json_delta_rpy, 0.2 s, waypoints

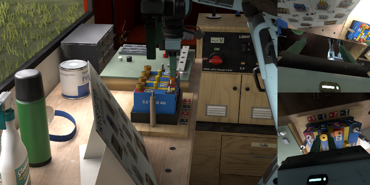R 366 -23 149, 0 0 -100, -7 100 0, 23. L 375 339 346, 0 0 -100, 0 -100 0, 110. Base. Camera 228 1389 669, 16 -91 -39, -99 -17 -2

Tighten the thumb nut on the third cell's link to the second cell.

{"right": {"position": {"x": 0.1, "y": -0.1, "z": 0.1}, "rotation": {"roll": 0.0, "pitch": 0.0, "yaw": -28.5}, "grip": 0.00}, "left": {"position": {"x": 0.0, "y": 0.0, "z": -0.4}}, "base": {"forward": 0.0, "left": -0.1, "turn_left": 0.0}}
